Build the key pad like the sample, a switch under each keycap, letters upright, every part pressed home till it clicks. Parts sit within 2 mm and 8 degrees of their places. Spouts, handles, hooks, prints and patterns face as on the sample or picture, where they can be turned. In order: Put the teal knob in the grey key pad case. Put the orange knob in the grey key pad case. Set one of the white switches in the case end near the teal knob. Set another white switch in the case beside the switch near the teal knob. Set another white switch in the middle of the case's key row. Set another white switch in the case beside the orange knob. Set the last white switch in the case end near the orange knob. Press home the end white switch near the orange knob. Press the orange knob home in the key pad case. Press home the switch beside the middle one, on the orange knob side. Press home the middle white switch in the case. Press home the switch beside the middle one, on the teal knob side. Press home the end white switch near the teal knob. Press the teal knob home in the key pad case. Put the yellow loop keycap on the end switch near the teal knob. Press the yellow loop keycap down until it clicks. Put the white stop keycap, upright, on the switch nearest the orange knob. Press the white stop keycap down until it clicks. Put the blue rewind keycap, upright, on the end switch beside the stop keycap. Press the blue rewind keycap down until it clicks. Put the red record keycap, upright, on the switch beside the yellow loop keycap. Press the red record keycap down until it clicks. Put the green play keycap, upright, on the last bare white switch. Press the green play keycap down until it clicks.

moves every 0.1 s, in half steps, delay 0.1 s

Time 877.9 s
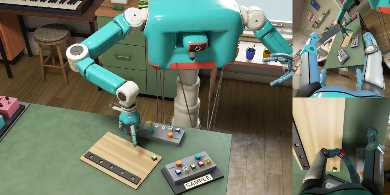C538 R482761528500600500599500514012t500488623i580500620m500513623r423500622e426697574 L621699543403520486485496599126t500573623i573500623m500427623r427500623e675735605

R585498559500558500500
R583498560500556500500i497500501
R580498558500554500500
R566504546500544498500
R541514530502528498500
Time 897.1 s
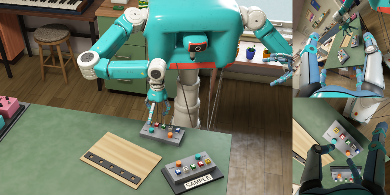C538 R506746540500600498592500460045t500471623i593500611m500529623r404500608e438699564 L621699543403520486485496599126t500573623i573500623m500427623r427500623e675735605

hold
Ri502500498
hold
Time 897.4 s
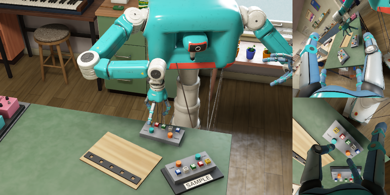C538 R506746540500600498592500460045t500471623i592500612m500529623r404500608e438699564 L621699543403520486485496599126t500573623i573500623m500427623r427500623e675735605

Ri502500498
Ri502500498
Ri502500498
hold
hold
hold
Ri504500497
hold
hold
Ri503500497
Ri503500497
Ri503500497
done
